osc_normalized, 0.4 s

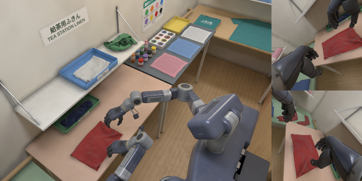R 586 -63 199, 13 12 -98, 59 79 18, 46, tips 15 17 124, 21 77 126, 4 77 125, -13 78 122, -28 80 109. L 453 73 198, 13 13 -98, -93 -33 -16, 46, tips 15 -17 124, 21 -77 125, 4 -77 125, -12 -78 122, -28 -80 109. Base. Camera 58 483 1279, 39 -58 -72, -83 -56 0

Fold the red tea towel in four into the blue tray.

[-0.001, -0.002, -0.164, 0.000, 0.000, 0.000, 0.04, 0.000, 0.000, 0.000, 0.000, 0.000, 0.000, 0.000, 0.000, 0.000, 0.000, 0.000, 0.000, 0.000, 0.000, 0.000, 0.002, 0.001, -0.166, 0.000, 0.000, 0.000, 0.05, 0.000, 0.000, 0.000, 0.000, 0.000, 0.000, 0.000, 0.000, 0.000, 0.000, 0.000, 0.000, 0.000, 0.000, 0.000, 0.000, 0.000, 0.000]
